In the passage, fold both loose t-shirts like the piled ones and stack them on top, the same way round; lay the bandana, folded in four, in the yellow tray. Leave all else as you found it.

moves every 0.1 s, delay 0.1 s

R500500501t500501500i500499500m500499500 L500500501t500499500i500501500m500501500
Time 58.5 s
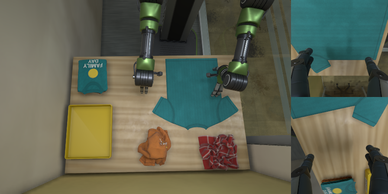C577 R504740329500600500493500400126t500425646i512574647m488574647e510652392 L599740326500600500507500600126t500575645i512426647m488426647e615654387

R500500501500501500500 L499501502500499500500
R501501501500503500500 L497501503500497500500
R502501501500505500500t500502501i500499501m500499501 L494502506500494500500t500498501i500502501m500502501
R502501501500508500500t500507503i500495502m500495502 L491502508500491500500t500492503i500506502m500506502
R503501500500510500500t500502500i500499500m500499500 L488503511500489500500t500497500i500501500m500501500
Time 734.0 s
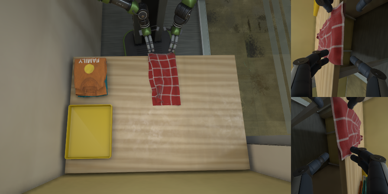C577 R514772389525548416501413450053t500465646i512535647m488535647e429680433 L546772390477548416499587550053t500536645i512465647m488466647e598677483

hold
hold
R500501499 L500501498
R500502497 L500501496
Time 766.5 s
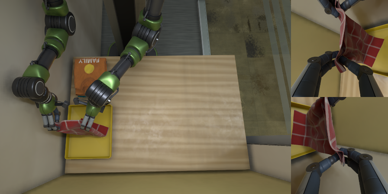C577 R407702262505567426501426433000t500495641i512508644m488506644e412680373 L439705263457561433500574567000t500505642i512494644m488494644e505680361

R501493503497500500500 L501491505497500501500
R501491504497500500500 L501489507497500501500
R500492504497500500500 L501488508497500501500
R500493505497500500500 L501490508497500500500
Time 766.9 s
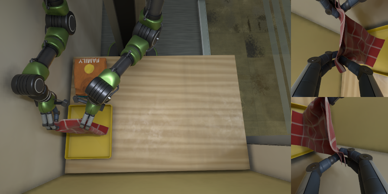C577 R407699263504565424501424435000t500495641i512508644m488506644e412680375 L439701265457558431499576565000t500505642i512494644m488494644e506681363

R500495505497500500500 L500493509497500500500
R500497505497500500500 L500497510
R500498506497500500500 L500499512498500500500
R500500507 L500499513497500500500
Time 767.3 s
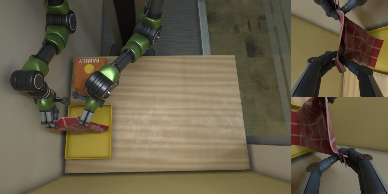C577 R407697265505562422501422438000t500495641i512508644m488506644e412681378 L439699268457556429499578562000t500505642i512494644m488494644e507682366

R500500508498500500500 L500499514
R500500508498500500500 L500500515498500500500
R500500508498500500500 L500500515498500500500i500513494
R501500508498500500500 L500501515
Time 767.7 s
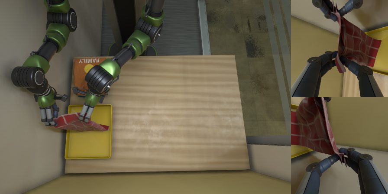C577 R407697267505560420501420440000t500495641i512508644m488506644e412682380 L439698272457554428499580560000t500505642i512494644m488494644e508683369

R501500507 L500501514
R501500506 L500500512499500500500
R500501505499500500500 L500500509
L500501506
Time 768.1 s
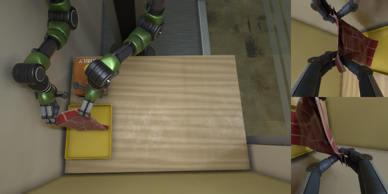C577 R407697269505559419501419441000t500495641i512508644m488506644e412683383 L439699276457553427499581559000t500505642i512494644m488494644e510684373

R500501502
hold
hold
hold
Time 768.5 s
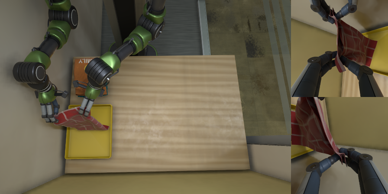C577 R407697270505558419501419442000t500495641i512508644m488506644e412683384 L438699277457553427499581559000t500505642i512494644m488494644e510684374

R500500501
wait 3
R500498501 L501497502499500500500
R500494502499500501500 L501494502498500500500
R500490503497500501500 L501489503497500500500
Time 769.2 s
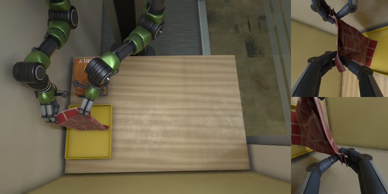C577 R407696270505558419501419442000t500495641i512508644m488506644e412683384 L438698277457552426499581558000t500505642i512494644m488494644e510684374

R500487504497500500500 L501486504497500500500
R500485506496500500500 L501485506496500500500
R500485508496500500500 L500485508496500500500
R500489509496500500500 L500489509496500500500
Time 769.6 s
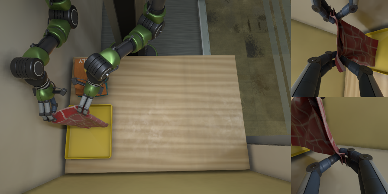C577 R407691271505555416501416445000t500495641i512508644m488506644e412684386 L438692279457549424499584554000t500505642i512494644m488494644e510685375

R500493511497500500500 L501492511496500501500
R500496512497500500500 L501496512
R500497514497500500500 L501497514497500500500
R500499517497500500500 L501499516497501500500
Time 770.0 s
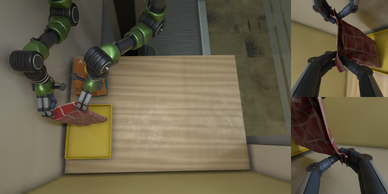C577 R407688275505551414501414449000t500495641i512508644m488506644e412685390 L438690283457546422499586551000t500505642i512494644m488494644e512685378

R500499519497500500500 L501499518497501500500
R500499520 L501499518
R500499518498501500500 L501500517498500500500
R500500515 L500500514
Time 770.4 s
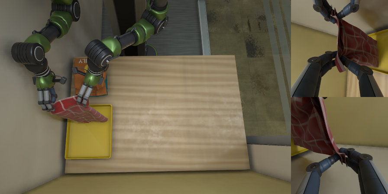C577 R407688281505549413501413451000t500495641i512508644m488506644e413686396 L438689288457544421499587549000t500505642i512494644m488494644e514686381

R500501511 L500501511
hold
R500501503
hold
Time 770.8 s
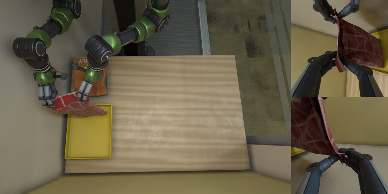C577 R407688284504548413500412452000t500495641i512508644m488506644e413687400 L438689291457543421499588548000t500505642i512494644m488494644e516686384

hold
hold
hold
hold
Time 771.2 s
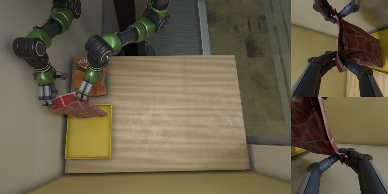C577 R407688285504548413500413452000t500495641i512508644m488506644e413687400 L438690291457543421499588548000t500505642i512494644m488494644e516686384

L501500501
hold
hold
hold
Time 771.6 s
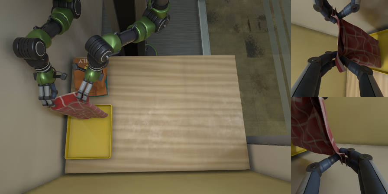C577 R407688285504548413500413451000t500495641i512508644m488506644e413687400 L438689291457543421499588548000t500505642i512494644m488494644e516686384

hold
hold
hold
hold
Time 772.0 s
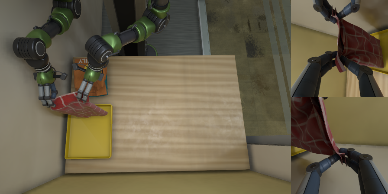C577 R407688285504548413500413451000t500495641i512508644m488506644e413687400 L438689291457543421499588548000t500505642i512494644m488494644e516686384

hold
hold
hold
hold
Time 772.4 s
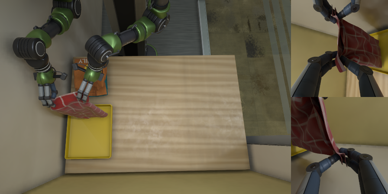C577 R407688285504548413500413452000t500495641i512508644m488506644e413687400 L438689291457543421499588548000t500505642i512494644m488494644e516686384

hold
R500502499 L501503500
R500505497501499500500 L501505497501500500500
R500507494502499500500 L501508494502500500500
R500509491503499500500 L500509491503500500500
R500511487503500501500 L500510488504500500500
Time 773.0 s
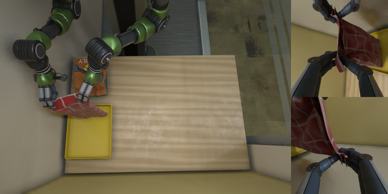C577 R407690283505550414501414450000t500495641i512508644m488506644e413686398 L438692289457545422499587550000t500505642i512494644m488494644e515686383

R500511485503500501500 L501511486504500500500
R500510484504500500500 L501509484504500500500
R500507483504500500500 L501508483504500500500
R500506482504500500500 L501507482
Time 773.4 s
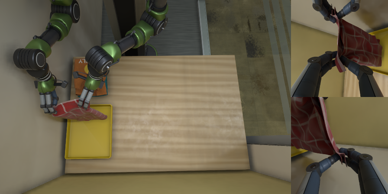C577 R407693277505554416501416446000t500495641i512508644m488506644e413685392 L438695283457549424499584554000t500505642i512494644m488494644e513685378

R500505482503500500500 L501506481503500500500
R501506482503500500500 L501505481503500500500
R501506483503500500500 L501505481503500500500
R501507484503500500500 L502507482503500500500
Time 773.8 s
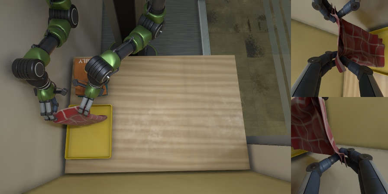C577 R407695270505558418501418442000t500495641i512508644m488506644e412684384 L439697276457552426499582558000t500505642i512494644m488494644e510684373

R500508485503500500500 L501508483503500500500
R500510486503500500500 L501510485504500500500
R500511486504500500500 L501512485504500500500
R501513487504500500500 L501514486504500500500
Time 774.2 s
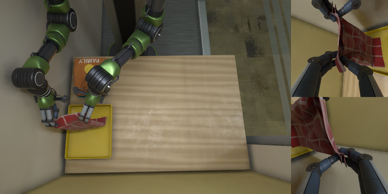C577 R407698265505561421501420439000t500495641i512508644m488506644e412682379 L439700270457555428499579561000t500505642i512494644m488494644e508683369

R501514487504500500500 L501514485504500500500
R501515487504500500500 L501514486504500500500
R501515487503500500500 L501514486504500500500
R501515488503500501500 L501515487503500500500
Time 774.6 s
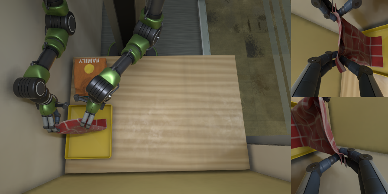C577 R407704259505565424501424435000t500495641i512508644m488506644e411679373 L439706264457559431499576565000t500505642i512494644m488494644e506681363

R501514488503500501500 L501515486503500500500
R501514488504500500500 L501514486503500500500
R501514488504500500500 L501514487503500500500
R501515488503500500500 L501514487503500500500
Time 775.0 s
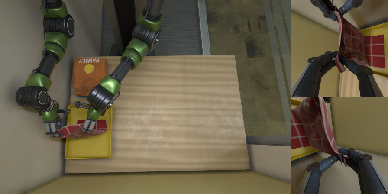C577 R407709254505568427502427432000t500495641i512508644m488506644e411677367 L439711259457561434499573568000t500505642i512494644m488494644e505679358

R501515488503500500500 L502515487503500500500
R501515489503500500500 L501514486503500500500
R500514489503500500500 L501515487503500500500
R500514490503500500500 L501513488503500500500
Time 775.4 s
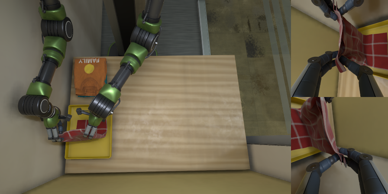C577 R408714250505571429502429429000t500495641i512508644m488506644e411675363 L439716254457564436499571571000t500505642i512494644m488494644e504677355

R500512491502500500500 L502512490
R501510494 L501509493502500500500
R501507496501500500500 L501507496
R501504498 L500504498
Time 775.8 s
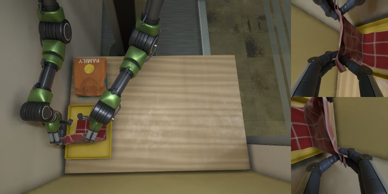C577 R408718247505573431502431427000t500495641i512508644m488506644e411672359 L440720250457566438499569573000t500505642i512494644m488494644e502675350

hold
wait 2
R500502499 L501502499
R500503497501500500500 L501503497501500500500
R500506495 L501506494
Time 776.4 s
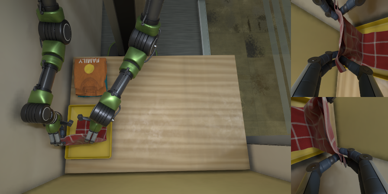C577 R408719247505573432502432427000t500496641i512508644m488506644e411672358 L440721250457566438499568573000t500505642i512494644m488494644e502674349

R501508492502500500500 L501508491502500500500
R501511491502501500500 L502510489502500500500
R501512490503501500500 L502511488503500500500
R501513490 L502513488
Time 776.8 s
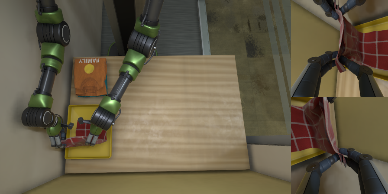C577 R408722244505574433501433426000t500496641i512508644m488506644e411669354 L440723247457567439499567574000t500505642i512494644m488494644e501672345

R501513490502500500500 L501513488502500500500
R501514492502500500500 L501514490502500500500
R501515492 L501514490
R502517493502500500500 L502516490501500500500
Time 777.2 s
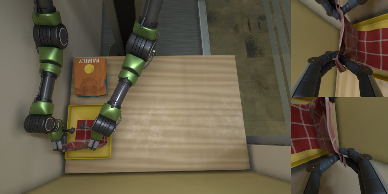C577 R408727240504577436501436423000t500496641i512508644m488506644e411664347 L440729242457569442499564577000t500505642i512494644m488494644e499666338

R502517493 L502517490501500500500
R502516495 L502516492501500500500
R501515498501500500500 L502515496501500500500
R501513503 L502513502502500500500
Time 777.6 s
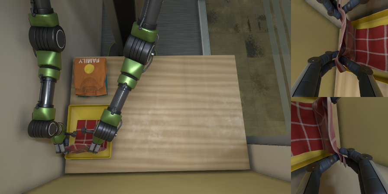C577 R409733237505577437501437422000t500496641i512508644m488506644e411660343 L441734238457570442499563577000t500505642i512494644m488494644e498662334

R501512509502500501500 L501511507
R501511514 L501510513502500500500
R500511518502500500500 L500510516502500500500
R500511520502500500500 L501510517502500500500
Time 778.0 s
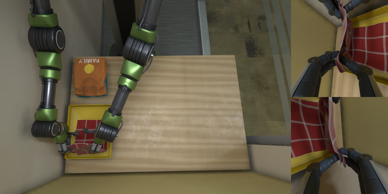C577 R409737239504579438501438421000t500496641i512508644m488506644e411660343 L441738240457571444499562579000t500505642i512494644m488494644e498661333

R500510519502500500500 L500510516
R500511517502500500500 L501511516502500500500
R501511516502500500500 L501511515
R500511515502500500500 L501511515502500500500
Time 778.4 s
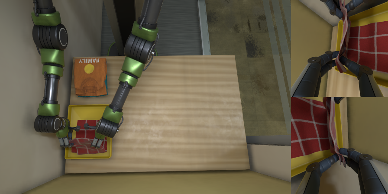C577 R409741246504580440501440420000t500496641i512508644m488506644e411665348 L441742245457572445499560580000t500505642i512494644m488494644e499665337

R501512516502500500500 L500511515502500500500
R500512516502500500500 L500511514502500500500
R500512515 L501512515502500500500
R500511514502500500500 L501510513502500500500
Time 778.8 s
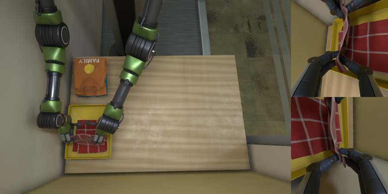C577 R409746252504582443501443418000t500496641i512508644m488506644e411668353 L441746251457574447499558582000t500505642i512494644m488494644e500668341

R501509512 L501509512
R501507510 L500508509
R500505507501500500500 L500506507501500501500
R500503504 L500503504
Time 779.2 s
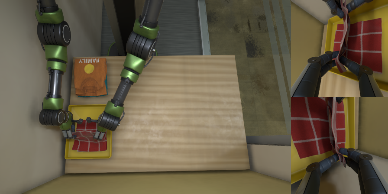C577 R409749255504583444501444417000t500496641i512508644m488506644e412670355 L441749254457574449499556583000t500505642i512494644m488494644e500669342

hold
hold
hold
R500501502 L501501502
R500503504 L501502503
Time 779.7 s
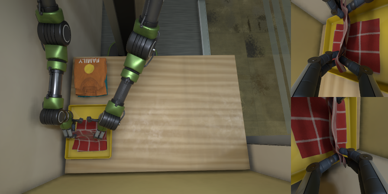C577 R409749256504583445501444417000t500496641i512508644m488506644e412670355 L441750255457574449498556583000t500505642i512494644m488494644e500670343

R501505506 L500504505
R501507507 L500506507501500499500
R501508508501500500500 L500508508
R500509509 L501510509
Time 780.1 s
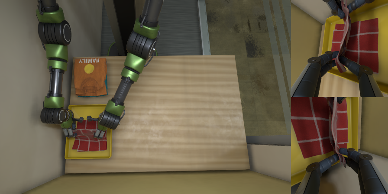C577 R409751258504583445501445417000t500496641i512508644m488506644e412671357 L441751257457575450499555583000t500505642i512494644m488494644e500670343

R500510509501500500500 L501510509501500500500
R500511509501500500500 L501510509
R501511508 L501510508501500500500
R501511508502500500500 L501511508501500500500
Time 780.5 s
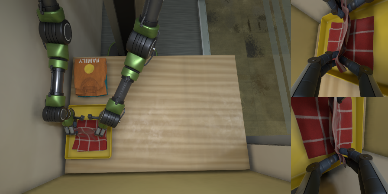C577 R409754260504584446501446416000t500496641i512508644m488506644e412672358 L441754259457576450499554584000t500505642i512494644m488494644e500671344

R501511508 L500511507502500500500
R501511507 L500511507
R501512508501500500500 L500511507
R501512507 L501511507501500500500
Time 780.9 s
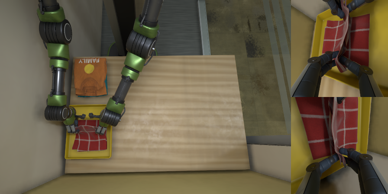C577 R409758263504585447501447415000t500496641i512508644m488506644e412672359 L441758262457577452499553585000t500505642i512494644m488494644e500670344

R500512507502500500500 L501511507502500500500
R500512507 L501511506
R500511506 L501511506
R500510505501500500500 L500510505501500500500
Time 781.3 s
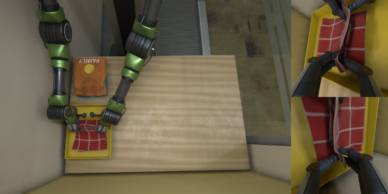C577 R409762265504586449501449414000t500496641i512508644m488506644e412672358 L441762264457577453499551586000t500505642i512494644m488494644e499670343

R501507504 L500507504
R501505502501500501500 L500506503501500500500
R501503502
hold
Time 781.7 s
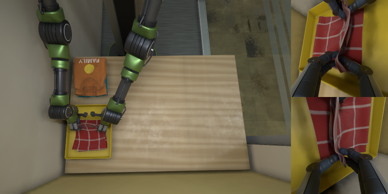C577 R409765267504586450501450414000t500496641i512508644m488506644e412671357 L441765265457578454499550586000t500505642i512494644m488494644e499669342

R500501501
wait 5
Rt500512494i500489496m500490496 Lt500487493i500511495m500511495
R500500501500500499500t500509496i500491497m500492497 Lt500492496i500508497m500508497
Rt500508496i500492497m500493497 L501500501t500493497i500506498m500506498
